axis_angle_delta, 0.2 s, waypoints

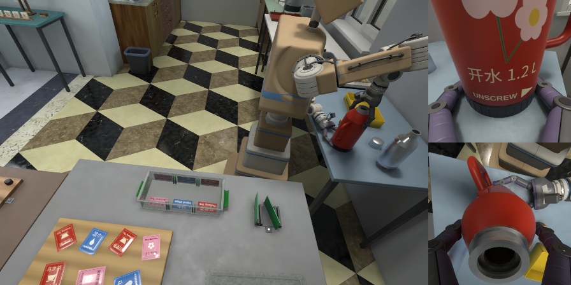R 343 -77 957, 0 0 -100, -33 94 0, 99, tips 0 -60 146, 0 56 147. L 337 -71 792, 56 -80 -19, -82 -58 0, 99, tips 0 58 147, 0 -58 147. Base. Camera -146 -1025 1552, -14 69 -71, 97 25 6

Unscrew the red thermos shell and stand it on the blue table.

right position: -0.2 0.1 0.1; rotation: 0.02 0.00 1.00 30.5; gripper: 8.4; thumb: 0.0 4.1 -0.3; index: 0.0 -6.0 -1.5
left position: 0.0 -0.1 0.0; rotation: 0.73 -0.58 -0.35 0.3; gripper: 8.4; thumb: 0.0 -4.1 -0.5; index: 0.0 6.2 -1.5
base: 0.0 0.0 0.0
